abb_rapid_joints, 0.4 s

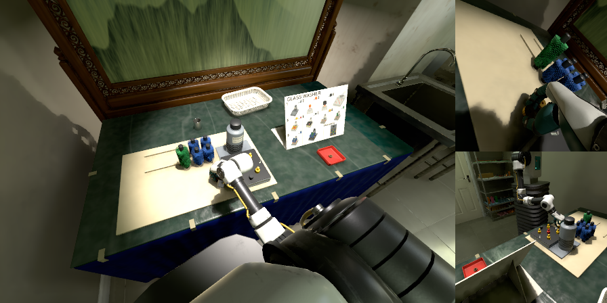R joints 1 8 103 21 -68 -22, 446 -231 41, 0 0 -100, 93 38 0, 20, tips 15 30 124, 23 66 125, 6 65 125, -10 40 61, -21 39 55. Torso joints 396. Base. Head -32 49. Camera 63 -44 745, 55 -34 -76, -52 -85 0
MoveAbsJ [1.3,8.1,102.5,21.3,-68.2,-21.6], vmax, fine, tool0;
g_MoveTo 20.3;
Set_thumb [15.3,30.1,123.9];
Set_index [23.2,65.7,125.5];
Set_middle [5.9,65.0,124.9];
Set_ring [-9.7,40.0,60.9];
Set_little [-20.8,39.4,55.0];
Set_torso [395.9];
Set_base [0.0,0.0,0.0];
Set_head [-31.5,48.8];

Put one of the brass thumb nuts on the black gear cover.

MoveAbsJ [0.1,19.4,112.5,27.3,-73.8,-10.7], vmax, fine, tool0;
g_MoveTo 5.0;
Set_thumb [16.2,42.9,120.0];
Set_index [22.3,57.2,123.4];
Set_middle [5.9,59.1,123.0];
Set_ring [-9.7,40.9,57.0];
Set_little [-21.0,40.4,52.3];
Set_base [0.0,0.1,0.0];
Set_head [-31.4,48.7];
